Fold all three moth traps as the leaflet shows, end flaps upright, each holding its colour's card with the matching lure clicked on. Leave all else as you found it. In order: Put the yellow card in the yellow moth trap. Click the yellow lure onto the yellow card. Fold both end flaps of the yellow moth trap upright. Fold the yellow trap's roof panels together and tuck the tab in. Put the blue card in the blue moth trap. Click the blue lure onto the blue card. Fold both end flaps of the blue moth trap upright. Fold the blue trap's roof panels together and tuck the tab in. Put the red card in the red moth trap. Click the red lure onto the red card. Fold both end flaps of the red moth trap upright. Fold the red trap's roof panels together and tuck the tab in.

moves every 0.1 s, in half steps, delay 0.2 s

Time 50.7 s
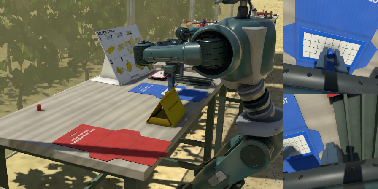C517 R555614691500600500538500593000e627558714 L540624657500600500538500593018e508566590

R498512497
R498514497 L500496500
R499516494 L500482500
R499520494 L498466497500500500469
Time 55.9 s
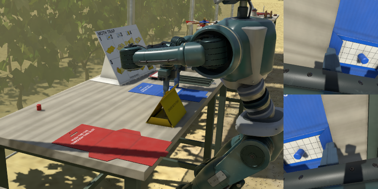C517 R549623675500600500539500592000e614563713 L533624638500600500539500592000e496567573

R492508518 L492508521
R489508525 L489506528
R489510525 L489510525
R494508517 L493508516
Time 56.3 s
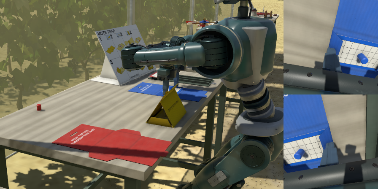C517 R548623678500600500538500592000e615563713 L532624641500600500539500592000e497567575

hold
hold
hold
R501496509 L495494499
R502482515 L493482492
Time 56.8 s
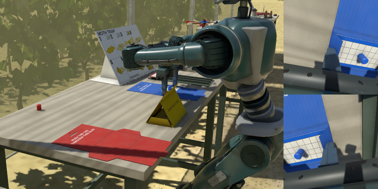C517 R547623680500600499538501592000e615563713 L531624642500600500539500592000e498567576

R501466521 L495466484
R496458521500502500500 L501458478500502500500
R482466520500516500500e491482501 L511466479500516500500
R463482520500532500500e470486497 L525482483500532500500
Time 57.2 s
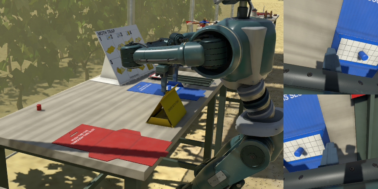C517 R547617684500600500539500592000e616560714 L531618639500600500539500592000e496564573

R440492520503546501500 L543492482500546500500
R423496520503556501500 L556498481500556500500e506492515
R413500514502560499500 L564500483500560500500e512494523
R414504504500562500500 L566502486500560500500e514496527
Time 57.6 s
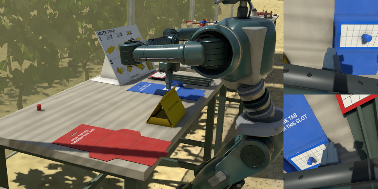C517 R535614688500600500566500575000e607559712 L539616635500600500566500575000e496563574

R415506490501562502500 L567504491500562500500
R416508480504562502500 L567508495500562500500
R415510471503562501500 L566510501500562500500
R417514466501562502500 L566512505500562500500
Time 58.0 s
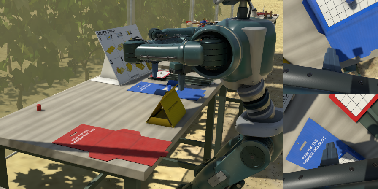C517 R517615686500600500593500537000e589560706 L553616633500600500593500537000e500562581

R416514461501562502500 L567512507500562500500
R418512463501560502500 L567514507500560500500
R420510464503558501500 L565512508502558499500
R426512465504556502500 L561514508502556499500
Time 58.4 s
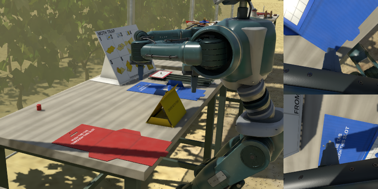C517 R499618679501600499600499492000e572562695 L568619634499600500600501492000e508563590

R446522476502540503500 L544522504500540500500
R470532488501522502500 L524530502500522500500
R487532498 L508530502
R497524499 L503524501
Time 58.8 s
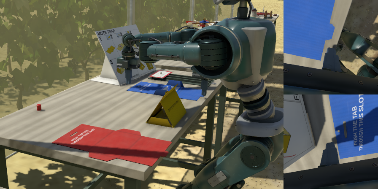C517 R487622673501600500593500462000e561564683 L577624635499600500592501462000e514566596

R500512500 L500512500
L500506500
hold
R500504500500500500500
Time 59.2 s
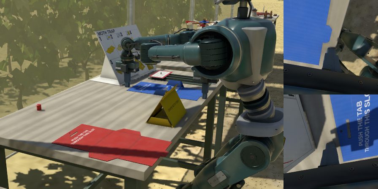C517 R486625673500600500592500461000e561565682 L578626635499600500592501461000e514567596

hold
R501504497 L498506501
R508504490 L491504505
R516502484 L483504510
R519502484 L478504511
R514500492 L480502510
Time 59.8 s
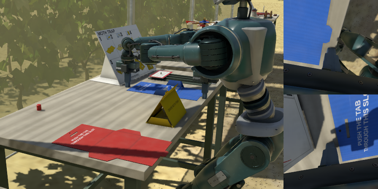C517 R488625671500600501592501461000e562565684 L577626636500600500592500461000e514567596

R507490496 L485492506
R503478498 L490480503
R505466497 L492468502
R508460498 L490464503
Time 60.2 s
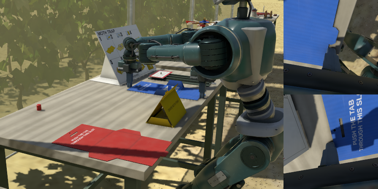C517 R489623670500600501592501462000e564564685 L575624637500600500592500461000e513566595

R511458496 L487466505e495474499
R510464494 L489472504
R502500499 L496498500
R491538505 L505528497
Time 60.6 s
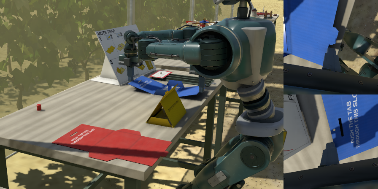C517 R491614670499600501592501462000e565560687 L573618637500600500592500461000e512562595

R487556505 L510546497
R490552503 L510546497
R498530501 L502526499
R506504499 L495502503
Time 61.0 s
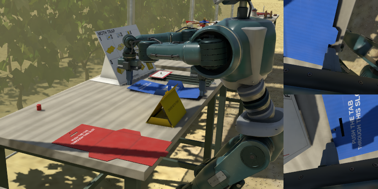C517 R489624670500600500592500462000e563564684 L575626637500600500592500461000e513566595

R508480498 L490482503
R506462499 L492466502
R510448494 L487454505
R517438490 L481448507
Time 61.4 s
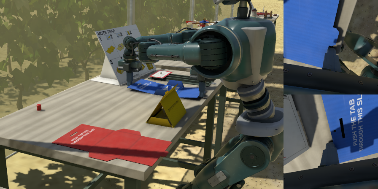C517 R490621670500600501592500462000e564563686 L574623637500600500592500462000e512564595

R523438488 L476448510
R528442488497500499500 L471450510501500502500
R530450487 L468458512506500515500
R528460488 L466466513511500531500
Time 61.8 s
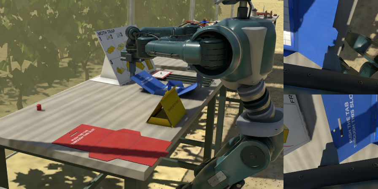C517 R495608668500600500592501462000e567557690 L570612639500600500592500462000e510559593

R519476493 L463472515514500536500
R508492498 L457478518514500536500
L455484518511500531500
L455490518511500526500
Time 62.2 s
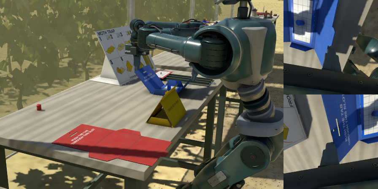C517 R499602667500600500592500462000e570555693 L561605642476597510589526463000e512549595

L453498519510500524500
L453504519510500524500
L454508520510500524500e505480501
R502500499499500498500 L457512518509500523500
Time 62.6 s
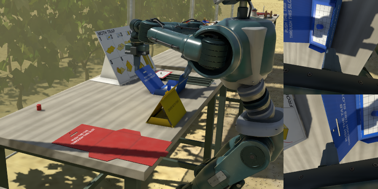C517 R499602667500600500592500462000e569555693 L551604646459589517582545466000e513545595

R509492495494500485500 L461514516509500523500
R520484490487500470500 L464516514510500520500
R535476484486500464500e479484476 L471514510505500513500e501502502
R549472480486500464500e487474487 L479512508e496502498
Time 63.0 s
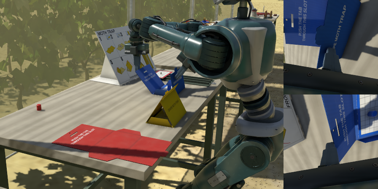C517 R501601666511599495592488462000e567554690 L543607650444580523574560469000e514543596

R558476477486500464500e500472496 L485508506
R564482474486500469500e502474503 L490506503
R563490472490500480500e524472521
R564496474e536468532
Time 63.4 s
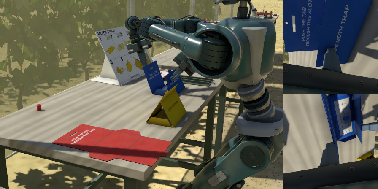C517 R513596661536592485586461465000e566549689 L539609651443579523573562470000e514543596

R560504476499502498500e536476532
R552512478e531496528
R530510487
hold
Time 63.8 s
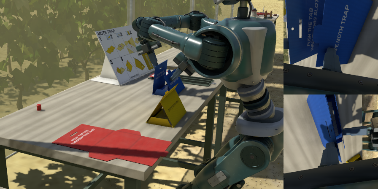C517 R526596656539591484584458465000e573544695 L539609651443579524573562470000e514543596

R502500499
hold
hold
R520512495500498500500 L503502501500498500500
R542522492500496500500 L503502501500496500500
